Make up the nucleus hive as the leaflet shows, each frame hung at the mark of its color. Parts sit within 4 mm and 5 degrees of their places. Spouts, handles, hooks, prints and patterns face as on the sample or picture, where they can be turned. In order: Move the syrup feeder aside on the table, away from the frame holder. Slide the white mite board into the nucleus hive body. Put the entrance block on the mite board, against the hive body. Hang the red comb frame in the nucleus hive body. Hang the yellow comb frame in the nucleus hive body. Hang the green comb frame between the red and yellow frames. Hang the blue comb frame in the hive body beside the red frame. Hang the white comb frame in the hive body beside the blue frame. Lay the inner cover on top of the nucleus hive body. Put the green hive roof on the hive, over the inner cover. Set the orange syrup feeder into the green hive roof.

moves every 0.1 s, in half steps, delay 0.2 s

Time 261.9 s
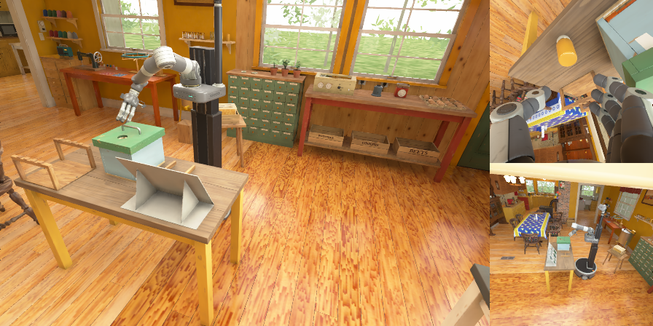C529 R306655661460580455553480418075t500450676i530548678m500548678r470548678e393553629

R521582496502484521500e493584490
R519564493502486517500e497562495
R513544494501490511500e500540496
R506524495499494507500
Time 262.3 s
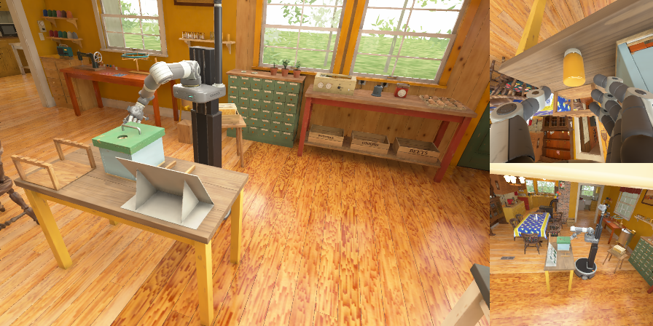C529 R308675662453574451567494426075t500450676i530548678m500548678r470548678e388573626

R504512496500496504500
R503506496
R501504497500498500500
R500502500
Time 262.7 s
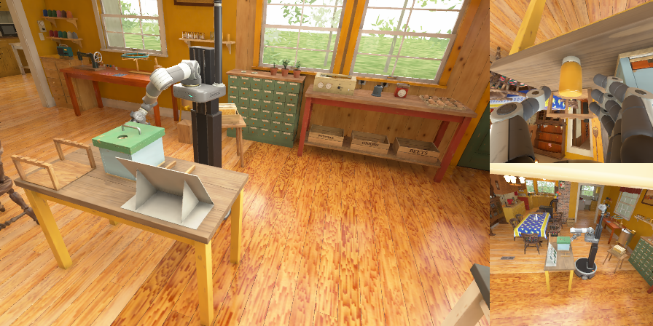C529 R309682661451571449572500430075t500450676i530548678m500548678r470548678e388579626

hold
hold
hold
R493508495
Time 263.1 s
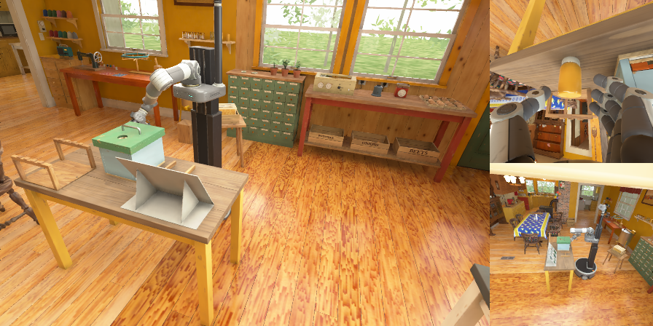C529 R310682661452571449572500431075t500450676i530548678m500548678r470548678e388580626

R487520487
R481530480501500502500
R478532478
R479530479
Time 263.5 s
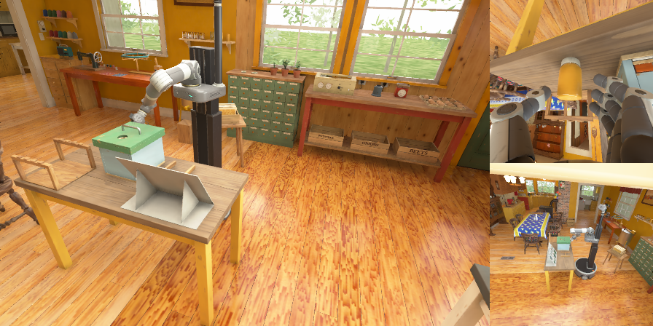C529 R308685659452571449573500431075t500450676i530548678m500548678r470548678e388581626

R483526484t500504500i500496500m500496500r500496500
R489516487t500512500i500488500m500488500r500488500
R494510492t500512500i500488500m500488500r500488500
R496506496t500512500i500488500m500488500r500488500
